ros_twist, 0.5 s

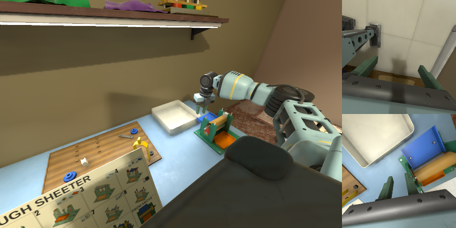R 483 -532 1033, 8 0 -100, -37 -93 -2, 31. L 14 323 417, -1 0 -100, 2 100 0, 110. Base. Camera 105 -49 1443, 67 -46 -59, -57 -82 0

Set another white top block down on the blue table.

right_twist: {linear: {x: 0.050, y: 0.165, z: -0.136}, angular: {x: 0.02, y: 0.12, z: -0.38}}
right_gripper: {position: 0.031}
left_twist: {linear: {x: 0.000, y: 0.000, z: 0.000}, angular: {x: 0.00, y: 0.00, z: 0.00}}
left_gripper: {position: 0.110}
cmd_vel: {linear: {x: 0.000, y: 0.000}, angular: {z: 0.000}}
